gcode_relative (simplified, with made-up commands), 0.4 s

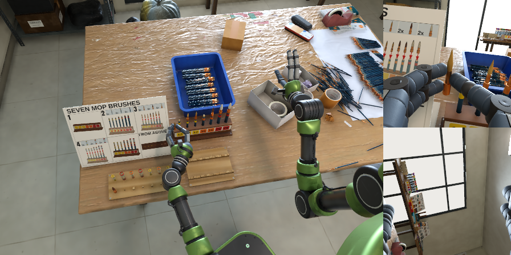R 598 -462 1160, 88 -41 26, -23 11 97, 126, tips 0 -75 146, 12 74 147, -12 74 147. L 701 -6 941, 95 -32 0, -32 -95 0, 3, tips 0 11 145, 12 -8 147, -12 -10 146. Base. Camera 195 296 1912, 41 -32 -85, -57 -82 3

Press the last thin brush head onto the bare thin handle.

T1 G91 G1 X0.0 Y-0.4 Z-0.1
T2 G91 G1 X27.0 Y-27.5 Z-2.3 A0.0 B-0.1 C-0.2 S0.0
